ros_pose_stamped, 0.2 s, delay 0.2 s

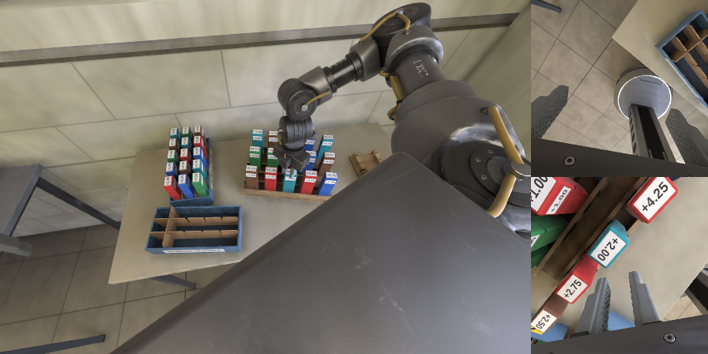R 393 -332 1025, 0 -1 -100, -97 -25 0, 22. L 431 332 1236, 0 0 -100, 0 -100 0, 110. Base. Head -35 57. Camera 108 -37 1619, 44 -31 -84, -57 -82 0
right_pose: {position: {x: 0.3926, y: -0.3323, z: 1.0247}, orientation: {x: 0.791, y: -0.611, z: 0.002, w: 0.002}}
right_gripper: {position: 0.0224}
left_pose: {position: {x: 0.4308, y: 0.3316, z: 1.2361}, orientation: {x: 1.000, y: 0.000, z: 0.000, w: 0.001}}
left_gripper: {position: 0.1100}
base: {forward: 0.0000, left: 0.0000, turn_left: 0.000}
head: {pan: -0.605, tilt: 1.001}

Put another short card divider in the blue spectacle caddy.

right_pose: {position: {x: 0.3933, y: -0.3329, z: 1.0239}, orientation: {x: 0.791, y: -0.611, z: 0.001, w: 0.001}}
left_pose: {position: {x: 0.4304, y: 0.3297, z: 1.2373}, orientation: {x: 1.000, y: 0.000, z: 0.000, w: 0.000}}
base: {forward: 0.0000, left: 0.0000, turn_left: -0.050}
